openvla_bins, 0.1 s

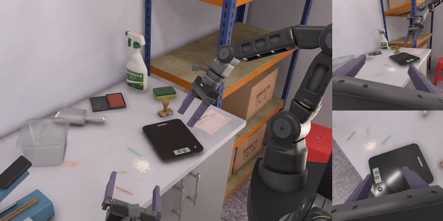R 73 23 1303, -53 80 28, -33 -50 80, 78. L -82 195 949, 0 -49 87, 92 35 20, 110. Camera 861, 4 -83 -55

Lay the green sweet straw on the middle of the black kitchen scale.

112 133 127 127 115 125 181 128 128 128 128 128 128 255
